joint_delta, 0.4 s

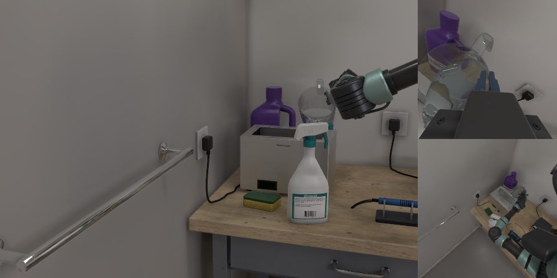R joints 1 65 94 100 -28 -29 -61, 316 -560 262, 9 -93 -37, -91 -23 34, 6. Torso joints 769. Camera 509 1127 549, 12 -96 -24, -99 -12 -2

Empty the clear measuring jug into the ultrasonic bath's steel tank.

R475452494507546530503494
